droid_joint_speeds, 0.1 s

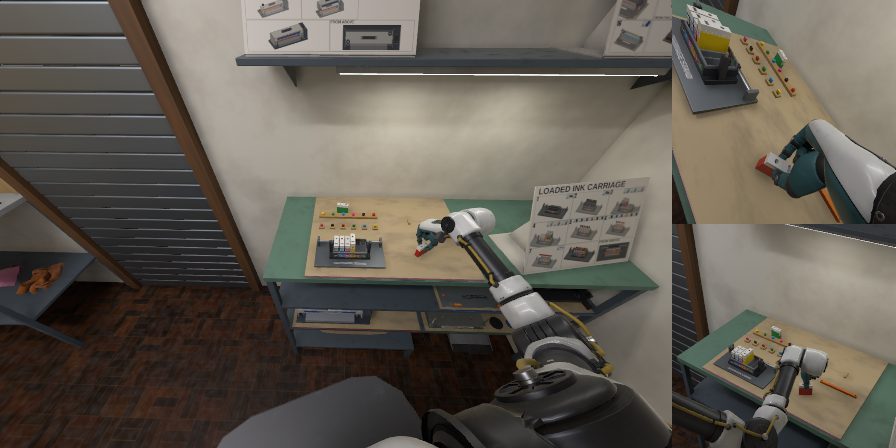R joints 10 49 87 58 -62 -15, 481 -491 55, 0 0 -100, 98 20 0, 4, tips 15 31 124, 16 57 125, 7 44 72, -10 40 63, -21 39 57. Torso joints 398. Base. Camera 76 -32 665, 69 -22 -69, -31 -95 0

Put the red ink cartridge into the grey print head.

[-0.17, -0.10, 0.32, -0.89, 0.00, 1.37, 1.00, 0.000, 0.000, 0.000, 0.000, 0.000, 0.000, 0.000, 0.000, -0.010, 0.000, -0.001, -0.012, 0.004, -0.010, -0.012, 0.000, 0.000, 0.000, 0.00]
